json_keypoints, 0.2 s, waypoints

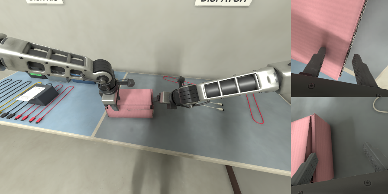R 496 -95 78, 58 25 -77, 9 -96 -25, 90. L 458 139 103, 22 1 -97, -97 -1 -22, 53. Base. Head 0 45. Camera 121 0 483, 71 0 -71, 0 -100 0
{"right": {"points": [426.3, -125.4, 171.2, 491.2, -42.0, 92.1, 500.9, -147.7, 64.6]}, "left": {"points": [431.5, 138.1, 220.1, 422.9, 138.6, 95.0, 494.0, 139.3, 111.3]}, "base": [0.0, 0.0, 0.000], "head": [-0.002, 0.783]}

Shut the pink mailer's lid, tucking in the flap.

{"right": {"points": [426.3, -125.1, 169.7, 491.0, -42.5, 89.8, 500.6, -148.4, 63.2]}, "left": {"points": [452.6, 138.2, 212.4, 420.4, 137.7, 91.2, 493.0, 138.5, 93.7]}, "base": [-0.1, 0.0, 0.000]}
